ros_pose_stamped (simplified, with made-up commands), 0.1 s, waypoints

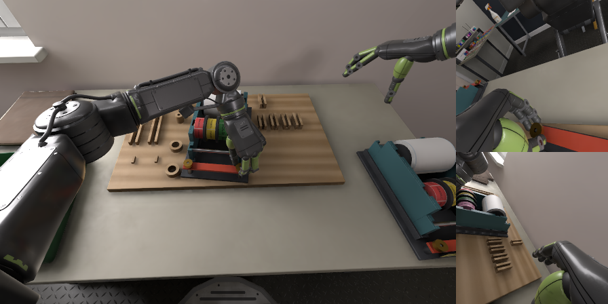R 569 -354 220, 6 19 -98, 71 68 18, 96, tips 15 -12 123, 21 106 124, 4 107 126, -12 107 121, -28 104 102. L 424 -36 75, -1 0 -100, 83 56 -1, 15, tips 20 -31 124, 24 -62 126, 5 -60 124, -10 -42 57, -22 -41 51. Base. Head 0 52. Camera 99 -3 546, 62 0 -79, 0 -100 0
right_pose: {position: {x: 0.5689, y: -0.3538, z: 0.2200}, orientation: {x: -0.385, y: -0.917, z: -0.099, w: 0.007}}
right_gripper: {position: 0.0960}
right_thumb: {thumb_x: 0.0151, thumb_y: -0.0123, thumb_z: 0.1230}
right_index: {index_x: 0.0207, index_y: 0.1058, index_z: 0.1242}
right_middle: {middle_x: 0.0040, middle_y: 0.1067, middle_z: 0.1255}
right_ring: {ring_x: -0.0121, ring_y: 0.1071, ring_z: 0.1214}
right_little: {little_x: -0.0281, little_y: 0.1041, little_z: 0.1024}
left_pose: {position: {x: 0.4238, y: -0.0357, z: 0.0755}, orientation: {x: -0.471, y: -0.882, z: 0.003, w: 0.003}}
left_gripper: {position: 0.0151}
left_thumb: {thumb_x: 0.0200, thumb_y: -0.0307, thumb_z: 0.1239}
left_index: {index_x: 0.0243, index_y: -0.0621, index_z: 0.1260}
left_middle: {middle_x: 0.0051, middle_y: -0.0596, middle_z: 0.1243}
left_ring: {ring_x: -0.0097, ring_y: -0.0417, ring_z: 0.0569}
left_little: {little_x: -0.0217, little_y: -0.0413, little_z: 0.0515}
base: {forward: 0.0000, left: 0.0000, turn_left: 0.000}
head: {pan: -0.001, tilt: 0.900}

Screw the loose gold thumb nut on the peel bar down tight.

right_pose: {position: {x: 0.5687, y: -0.3534, z: 0.2205}, orientation: {x: -0.390, y: -0.916, z: -0.096, w: 0.007}}
right_thumb: {thumb_x: 0.0149, thumb_y: -0.0128, thumb_z: 0.1231}
right_middle: {middle_x: 0.0040, middle_y: 0.1072, middle_z: 0.1255}
right_ring: {ring_x: -0.0121, ring_y: 0.1061, ring_z: 0.1214}
right_little: {little_x: -0.0280, little_y: 0.1050, little_z: 0.1016}
left_pose: {position: {x: 0.4238, y: -0.0354, z: 0.0754}, orientation: {x: -0.506, y: -0.862, z: 0.002, w: 0.003}}
left_gripper: {position: 0.0005}
left_thumb: {thumb_x: 0.0157, thumb_y: -0.0545, thumb_z: 0.1148}
left_index: {index_x: 0.0213, index_y: -0.0450, index_z: 0.1200}
left_middle: {middle_x: 0.0052, middle_y: -0.0508, middle_z: 0.1205}
left_ring: {ring_x: -0.0098, ring_y: -0.0420, ring_z: 0.0566}
left_little: {little_x: -0.0211, little_y: -0.0406, little_z: 0.0519}
base: {forward: -0.0001, left: 0.0001, turn_left: 0.000}
